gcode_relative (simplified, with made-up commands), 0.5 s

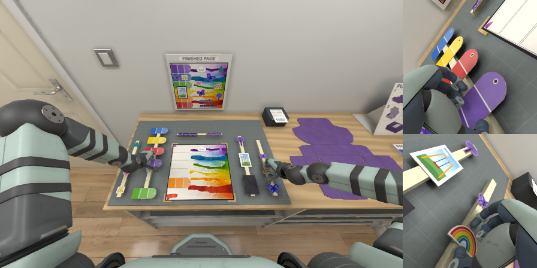R 446 -326 25, 0 1 -100, 100 0 0, 20, tips 14 17 91, 14 62 92, 5 37 62, -8 34 55. L 491 251 25, 0 -1 -100, -100 0 0, 31, tips 13 -9 91, 13 -69 91, 5 -36 63, -8 -34 55. Base. Head 0 50. Camera 132 -1 685, 64 0 -76, 0 -100 0

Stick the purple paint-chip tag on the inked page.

T1 G91 G1 X-0.9 Y-0.8 Z-2.6 A0.0 B0.0 C0.0 S16.0
T1 M100 (thumb) 0.3 4.6 -0.4
T1 M100 (index) 0.4 -2.5 -0.2
T2 G91 G1 X-0.8 Y0.1 Z-2.8 A0.0 B0.0 C0.0 S27.1
T2 M100 (thumb) 0.8 -4.0 -0.1
T2 M100 (index) 0.5 3.6 0.0
